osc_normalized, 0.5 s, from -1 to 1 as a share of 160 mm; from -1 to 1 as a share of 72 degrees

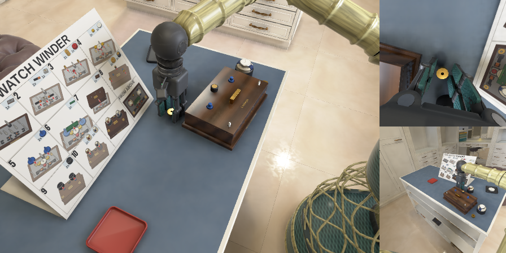R 827 -86 19, 0 1 -100, 87 -49 0, 36. Base. Camera 768 518 653, 0 -65 -76, -100 -4 3

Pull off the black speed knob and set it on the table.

[-0.029, -0.013, 0.239, 0.000, 0.000, 0.000, 0.35, 0.000, 0.000, 0.000]
